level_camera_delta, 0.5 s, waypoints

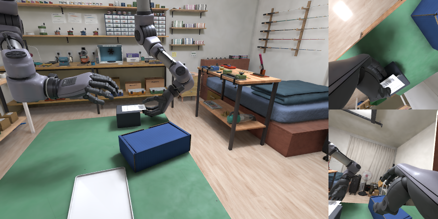R -187 174 574, 66 62 41, 73 -66 -18, 60, tips 15 10 124, 24 85 126, 5 84 125, -14 85 122, -36 85 109. L -87 288 771, -97 0 -24, 0 -100 0, 30, tips 15 -24 124, 22 -69 125, 5 -70 125, -13 -70 121, -33 -70 109. Base. Camera 358, 0 36 93, 100 0 0

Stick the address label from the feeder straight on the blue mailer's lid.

R500500500500500500501t500499500i500501500m500500500r500500501l500500500 L497500499500500500493t500496500i499505500m500505500r500504500l501505500 B500500500
